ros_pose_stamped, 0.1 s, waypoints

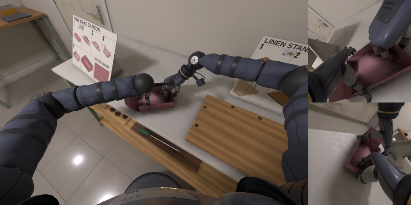R 527 -123 27, 0 -5 -100, -8 100 -5, 13, tips 15 33 125, 21 61 126, 4 61 125, -13 60 122, -28 61 109. L 527 1 37, 0 0 -100, -100 -7 0, 96, tips 15 33 111, 22 -126 111, 5 -126 112, -12 -126 108, -30 -122 87. Base. Head -4 53. Camera 124 -5 515, 60 -4 -80, -7 -100 0
right_pose: {position: {x: 0.5265, y: -0.1226, z: 0.0270}, orientation: {x: -0.042, y: 0.999, z: -0.024, w: 0.001}}
right_gripper: {position: 0.0132}
right_thumb: {thumb_x: 0.0150, thumb_y: 0.0328, thumb_z: 0.1246}
right_index: {index_x: 0.0210, index_y: 0.0607, index_z: 0.1256}
right_middle: {middle_x: 0.0044, middle_y: 0.0613, middle_z: 0.1254}
right_ring: {ring_x: -0.0129, ring_y: 0.0598, ring_z: 0.1222}
right_little: {little_x: -0.0276, little_y: 0.0615, little_z: 0.1091}
left_pose: {position: {x: 0.5272, y: 0.0009, z: 0.0370}, orientation: {x: -0.731, y: 0.682, z: -0.001, w: 0.000}}
left_gripper: {position: 0.0960}
left_thumb: {thumb_x: 0.0154, thumb_y: 0.0326, thumb_z: 0.1106}
left_index: {index_x: 0.0215, index_y: -0.1259, index_z: 0.1107}
left_middle: {middle_x: 0.0045, middle_y: -0.1256, middle_z: 0.1125}
left_ring: {ring_x: -0.0123, ring_y: -0.1264, ring_z: 0.1084}
left_little: {little_x: -0.0299, little_y: -0.1219, little_z: 0.0873}
base: {forward: 0.0000, left: 0.0000, turn_left: 0.000}
head: {pan: -0.072, tilt: 0.919}

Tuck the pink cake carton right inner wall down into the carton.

right_pose: {position: {x: 0.5273, y: -0.1274, z: 0.0253}, orientation: {x: -0.045, y: 0.999, z: -0.019, w: 0.000}}
right_gripper: {position: 0.0000}
right_thumb: {thumb_x: 0.0191, thumb_y: 0.0679, thumb_z: 0.1078}
right_index: {index_x: 0.0199, index_y: 0.0412, index_z: 0.1174}
right_middle: {middle_x: 0.0044, middle_y: 0.0517, middle_z: 0.1208}
right_ring: {ring_x: -0.0121, ring_y: 0.0514, ring_z: 0.1196}
right_little: {little_x: -0.0270, little_y: 0.0577, little_z: 0.1090}
left_pose: {position: {x: 0.5275, y: 0.0005, z: 0.0369}, orientation: {x: -0.731, y: 0.682, z: 0.003, w: -0.002}}
left_thumb: {thumb_x: 0.0147, thumb_y: 0.0330, thumb_z: 0.1093}
left_index: {index_x: 0.0215, index_y: -0.1250, index_z: 0.1106}
left_middle: {middle_x: 0.0046, middle_y: -0.1253, middle_z: 0.1124}
left_ring: {ring_x: -0.0122, ring_y: -0.1261, ring_z: 0.1083}
left_little: {little_x: -0.0299, little_y: -0.1220, little_z: 0.0873}
